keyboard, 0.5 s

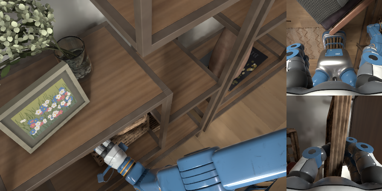R -177 763 276, -79 -20 58, 13 -98 -16, 3, tips 0 -9 114, 15 18 117, -16 16 116. L 161 314 -201, 0 100 0, -59 0 81, 115, tips 0 72 116, 15 -71 117, -15 -71 117. Camera 1025, -2 86 50, 100 2 0

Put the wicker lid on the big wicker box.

R> d27 f44 s7 k2 q4 l1 x3 index 0 -1 -1
